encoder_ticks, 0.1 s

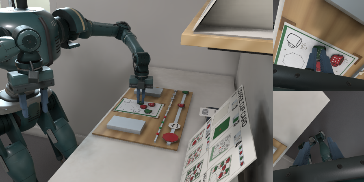R joints 79 61 -62 127 -83 108 -95, 349 -241 220, -1 0 -100, -34 -94 0, 45. L joints 55 77 -75 116 -106 77 -21, 361 352 27, 0 0 -100, 88 48 0, 11. Torso joints 382. Base. Camera 952 -687 588, -47 79 -39, 85 52 3
2947,2740,1340,3487,1105,3278,970,45,2675,2920,1197,3372,845,2920,1810,11,382,0,0,2048

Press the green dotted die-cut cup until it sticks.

2948,2740,1340,3487,1106,3278,971,45,2677,2922,1200,3375,848,2924,1810,11,381,0,0,2048
